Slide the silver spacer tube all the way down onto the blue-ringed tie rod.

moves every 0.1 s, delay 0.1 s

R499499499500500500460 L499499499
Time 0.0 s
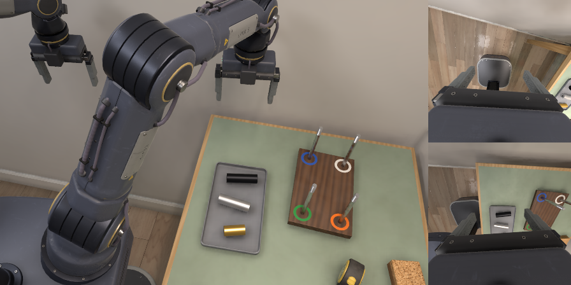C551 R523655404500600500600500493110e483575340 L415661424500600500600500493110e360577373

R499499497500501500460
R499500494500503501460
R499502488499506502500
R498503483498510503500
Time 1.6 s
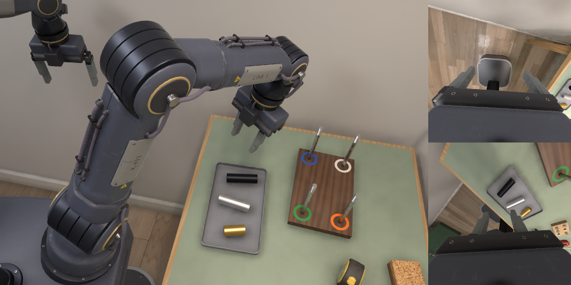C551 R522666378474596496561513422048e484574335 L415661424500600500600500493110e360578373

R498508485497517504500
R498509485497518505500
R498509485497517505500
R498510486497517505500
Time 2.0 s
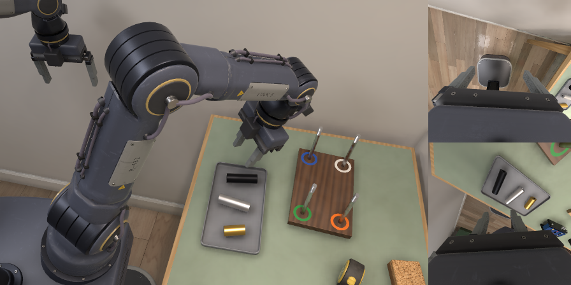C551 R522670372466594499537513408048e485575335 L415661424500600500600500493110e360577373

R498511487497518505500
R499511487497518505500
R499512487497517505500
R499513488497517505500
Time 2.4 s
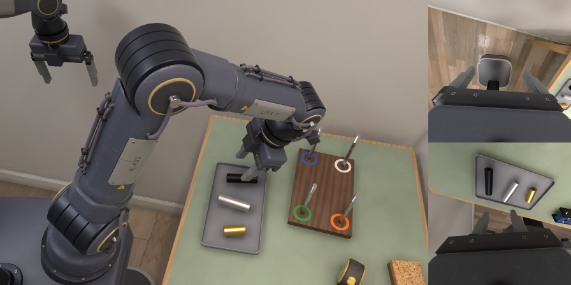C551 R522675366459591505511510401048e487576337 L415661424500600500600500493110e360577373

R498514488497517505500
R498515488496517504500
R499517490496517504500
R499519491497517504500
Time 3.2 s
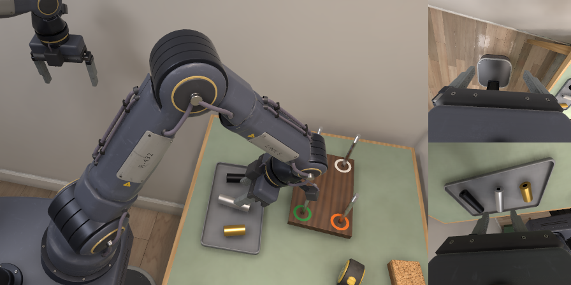C551 R521690360453587517467500406048e495582343 L415661424500600500600500493110e360577373

R499506498500501500500
R499502499
R499500499
hold
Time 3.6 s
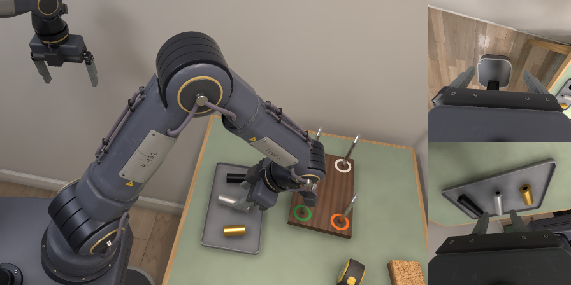C551 R521692359453587517466500406048e496583344 L415661424500600500600500493110e360577373

hold
hold
hold
R498498499
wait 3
R499503499
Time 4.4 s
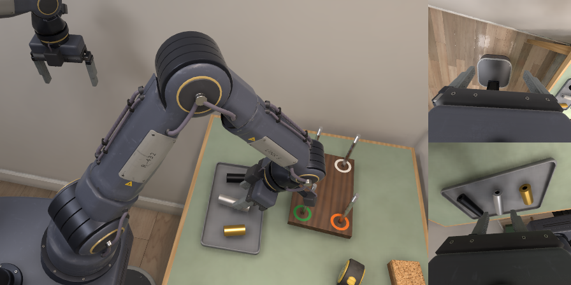C551 R521692359453587517466500406048e496583344 L415661424500600500600500493110e360577373

R499507500
R498514500
R499518500
R499518499
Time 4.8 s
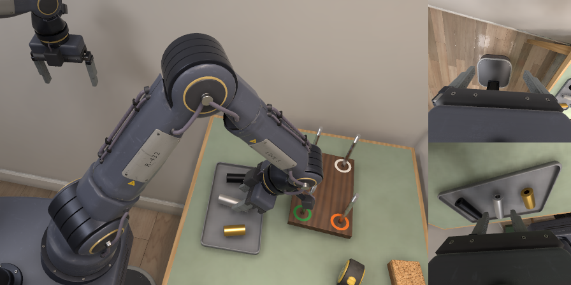C551 R521698360453586517466500406048e499586346 L415661424500600500600500493110e360578373

R500514499
R499510499
R499506499
R499503499
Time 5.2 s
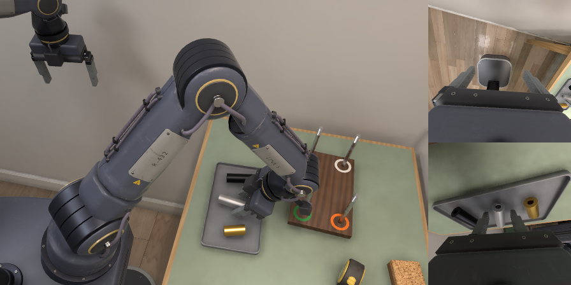C551 R521703359453586517466500406048e502589348 L415661424500600500600500493110e360577373

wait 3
R499499499500500500460
R499499499500500500460
R500499500500500500460
hold
R499499499
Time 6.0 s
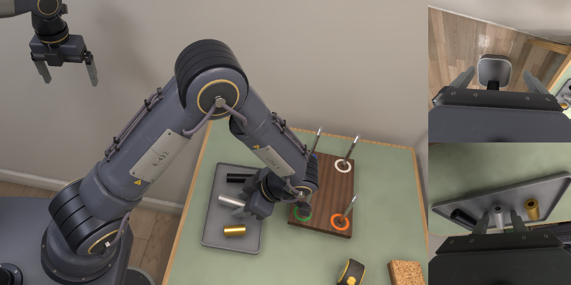C551 R521703360453586517466500406044e502589348 L415661424500600500600500493110e360577373

R499499499500500499463
R499499499
hold
R499496499
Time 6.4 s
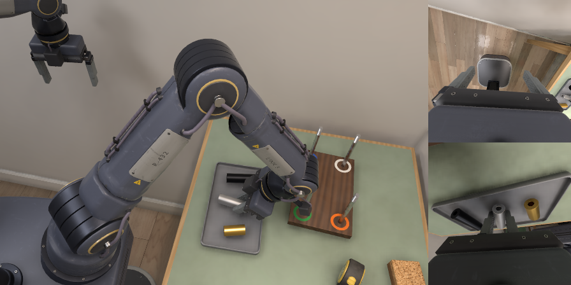C551 R521703360453587517466500406024e502589348 L415661424500600500600500493110e360577373

R499491499
R500482500499500498500
R501472500498500494500
R503464502496501489500
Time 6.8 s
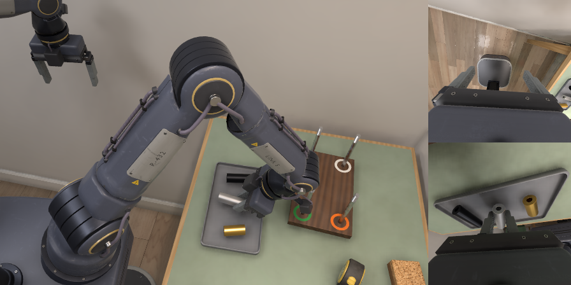C551 R521698360455588516466500406024e496584345 L415661424500600500600500493110e360577373

R505461503494501485500
R507462505493500483500
R509464506493500482500
R511468507493501483500
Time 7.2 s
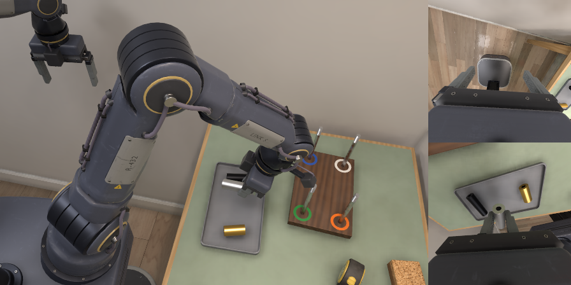C551 R524682361477597508465499406024e482573331 L415661424500600500600500493110e360578373

R513471508493501483500
R514473509493501482500
R515475510493501482500
R516476511493501482500
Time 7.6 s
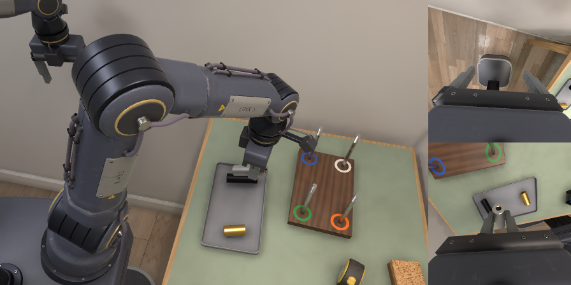C551 R530670365503600497464499407024e477571322 L415661424500600500600500493110e360578373

R517479511493501482500
R519480512493501482500
R519482512493500483500
R520483514493500482500
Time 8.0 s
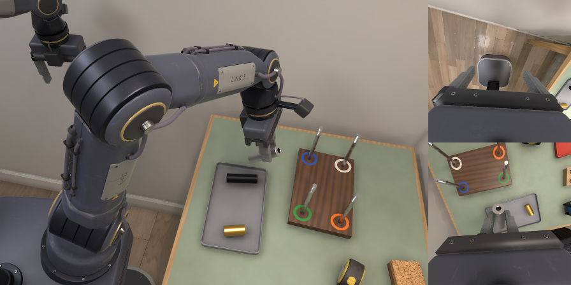C551 R538661371529595487462499407024e478571324 L415661424500600500600500493110e360578373

R521484514493501482500
R522486515493501483500
R524487516493501482500
R525488517493500482500
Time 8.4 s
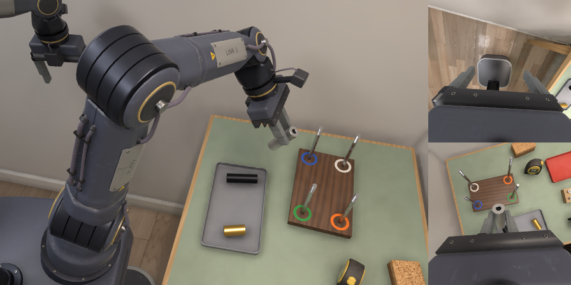C551 R550654379555580475460499408024e480572334 L415661424500600500600500493110e360577373

R526489517493500482500
R528490519493501482500
R528493519494501484500
R527495519495500486500
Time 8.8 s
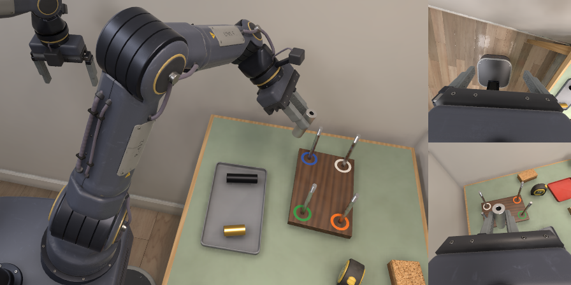C551 R561651386571563468459499409024e481576349 L415661424500600500600500493110e360577373

R524497516496500489500
R518500512497500493500
R512503508
R507504504
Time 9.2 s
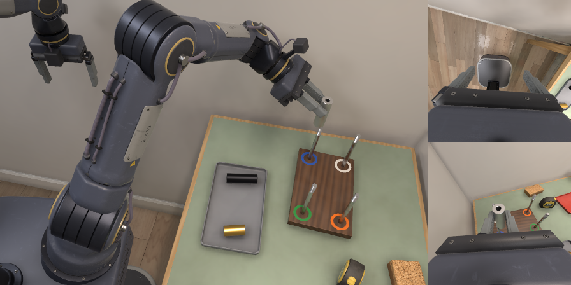C551 R570651393579550465459500409024e483582360 L415661424500600500600500493110e360577373

R502504501
R499503499500500499500
R499501499
hold
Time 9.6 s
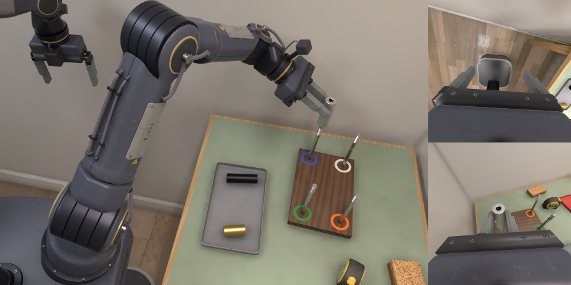C551 R572653394579550465459500409024e484583362 L415661424500600500600500493110e360577373

hold
hold
R499501498
R499504498
R499505499
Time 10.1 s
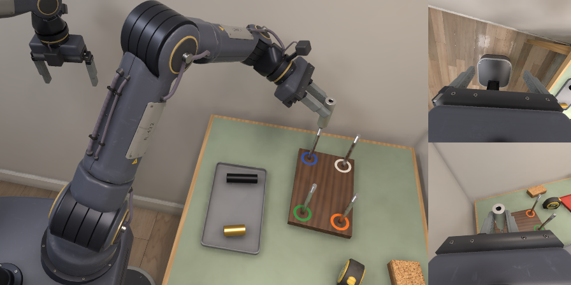C551 R572654394579550465459500409024e484583362 L415661424500600500600500493110e360577373

R498504499
R498503499
R499503499
R499503499
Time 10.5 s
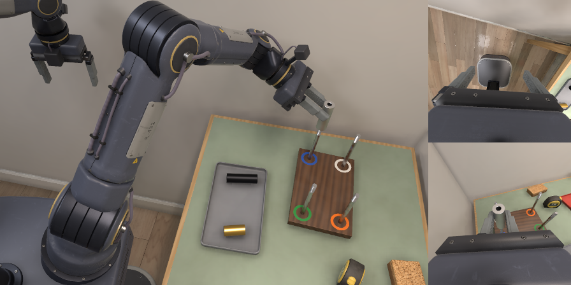C551 R572656394579550465459500409024e484584363 L415661424500600500600500493110e360577373

R499503499
R499503499
R499502499
hold
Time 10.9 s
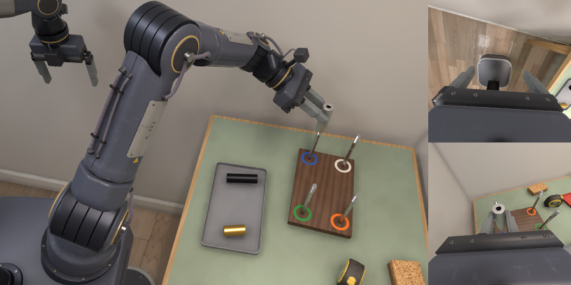C551 R572658394579550465459500409024e484584364 L415661424500600500600500493110e360577373

R499499499
hold
R499499499
hold
R499503499
R499507499
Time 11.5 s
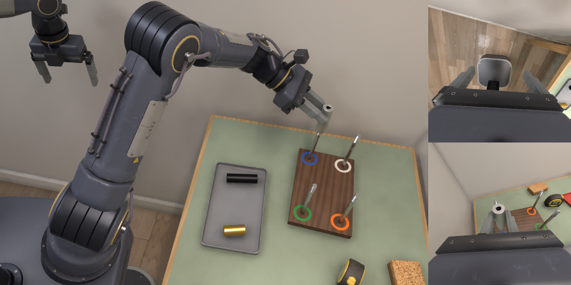C551 R572659394579550465459500409024e485585364 L415661424500600500600500493110e360577373

R499513499
R499517499
R499522499
R498524499
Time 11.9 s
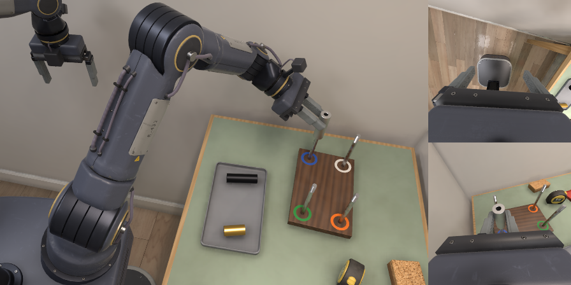C551 R572667394579550464459500409024e486588368 L415661424500600500600500493110e360577373

R498525499
R499525499
R499526499
R499524499
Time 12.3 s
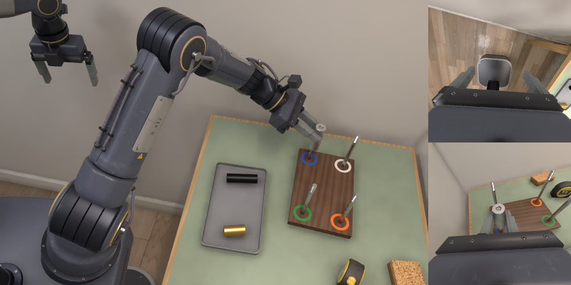C551 R572679394579550464459500409024e487593374 L415661424500600500600500493110e360577373

R499521499
R499516499
R499512499
R499509499
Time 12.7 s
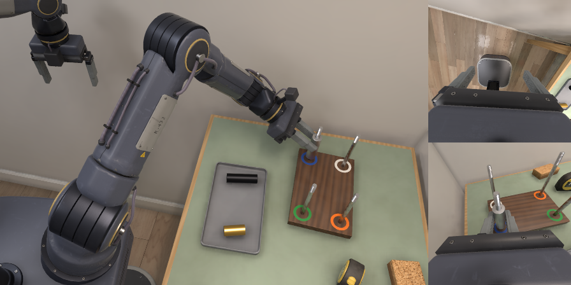C551 R572687394579550465459500409024e488598378 L415661424500600500600500493110e360577373

R499505499
R499503499
hold
hold
